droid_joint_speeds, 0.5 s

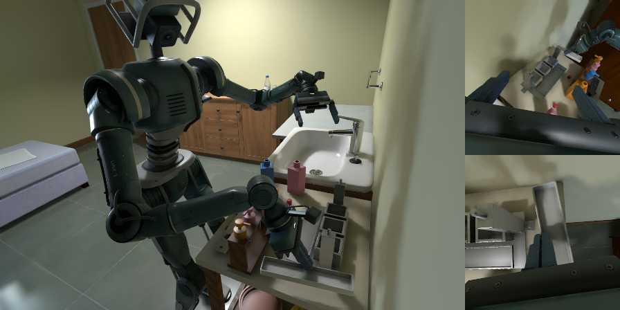R joints 33 30 -35 91 -149 76 24, 572 -215 68, 48 7 -87, 14 -99 0, 2. L joints 38 53 -25 107 -87 62 -29, 514 185 284, 42 -74 -52, -87 -49 0, 110. Torso joints 445. Base. Camera 642 -641 546, -45 79 -42, 88 46 -8

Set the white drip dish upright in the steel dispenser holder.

[0.34, 0.11, 0.04, 0.20, 0.59, 0.34, -0.59, 1.00, 0.00, 0.00, 0.00, 0.00, 0.00, 0.00, 0.00, 0.00, 0.000, 0.000, 0.000, 0.000]
